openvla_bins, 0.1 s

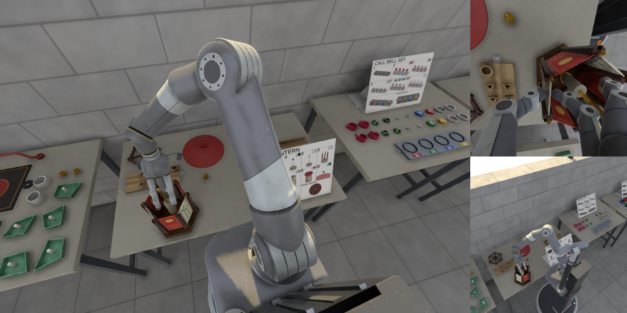R -294 117 815, 3 70 72, 24 69 -68, 9, tips 0 -17 175, 30 101 173, 0 15 178, -30 102 173. Base. Camera 1681, 0 -58 -81

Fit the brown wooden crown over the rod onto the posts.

128 125 124 128 128 128 23 128 128 128 128 132 125 128 128 128 128 132 125 128 128 128
